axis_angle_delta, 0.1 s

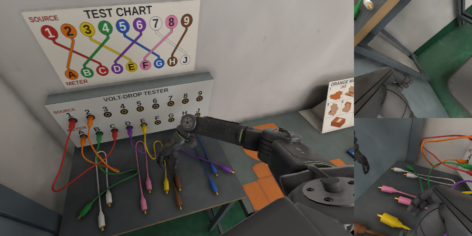R 427 -147 937, -44 16 -88, 36 93 0, 30, tips 12 18 104, 20 60 105, 5 60 105, -8 34 55, -18 32 50. L 124 222 793, -34 7 -94, -94 4 34, 81, tips 13 10 103, 18 -89 104, 3 -90 105, -11 -90 102, -24 -88 86. Base. Head -26 47. Camera 123 -35 1574, 61 -30 -73, -43 -90 0

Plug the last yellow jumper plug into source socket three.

right position: -0.1 1.9 -0.3; rotation: 0.52 -0.63 0.57 0.5; gripper: 2.9; thumb: -0.1 -0.1 0.0; ring: 0.0 0.0 0.0; little: 0.0 0.0 -0.1
left position: 0.0 0.0 0.0; thumb: 0.0 0.0 0.0
base: 0.0 0.0 0.0
